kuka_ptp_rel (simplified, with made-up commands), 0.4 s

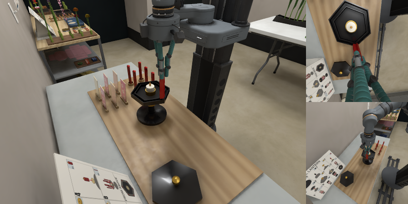R joints 29 -78 44 68 -23 81 77, 493 266 275, 0 0 -100, -78 -63 0, 11. Torso joints 844. Base. Camera 809 723 594, -39 -67 -63, -85 53 -3

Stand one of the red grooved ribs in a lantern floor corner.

PTP_REL {A1 0.98, A2 -1.23, A3 1.66, A4 0.76, A5 1.08, A6 -3.03, A7 1.34}
GRIP(0.0)
